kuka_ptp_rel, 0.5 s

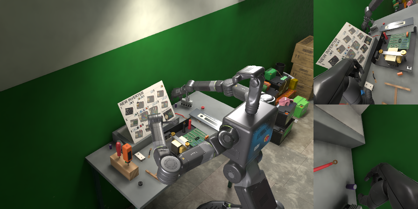R joints 79 23 -100 39 83 -29 -25, 730 -259 77, 30 -36 -88, 76 64 0, 23, tips 15 20 124, 15 73 126, 6 44 74, -10 40 66, -22 39 60. L joints 128 85 -117 122 104 -61 -10, 368 299 270, 0 0 -100, -70 71 0, 27, tips 16 -18 107, 16 -76 107, 6 -43 74, -10 -40 66, -21 -39 60. Torso joints 364. Base. Camera -526 1189 1375, 58 -57 -57, -70 -71 -1

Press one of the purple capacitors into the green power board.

R: PTP_REL {A1 -2.11, A2 -1.47, A3 1.37, A4 -3.65, A5 1.33, A6 1.36, A7 -3.49}
R: GRIP(17.2)
R: SET_thumb({thumb_x 0.2, thumb_y 5.7, thumb_z -0.5})
R: SET_index({index_x 0.6, index_y -5.9, index_z -1.4})
